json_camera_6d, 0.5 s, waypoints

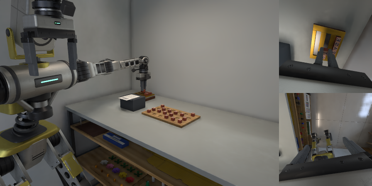R -215 -65 489, 0 97 25, -45 23 -87, 110. L 29 -30 1410, 0 97 25, 68 -19 71, 15. Base. Camera 396, 0 -97 -25
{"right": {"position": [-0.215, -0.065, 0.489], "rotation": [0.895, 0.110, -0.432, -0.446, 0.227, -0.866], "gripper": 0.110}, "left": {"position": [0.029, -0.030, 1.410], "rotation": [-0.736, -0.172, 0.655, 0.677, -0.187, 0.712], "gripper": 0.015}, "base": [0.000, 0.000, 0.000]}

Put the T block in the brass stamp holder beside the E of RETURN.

{"right": {"position": [-0.215, -0.065, 0.489], "rotation": [0.895, 0.110, -0.432, -0.446, 0.227, -0.866], "gripper": 0.110}, "left": {"position": [0.031, -0.011, 1.412], "rotation": [-0.739, -0.173, 0.652, 0.674, -0.190, 0.714], "gripper": 0.000}, "base": [0.000, 0.000, 0.000]}
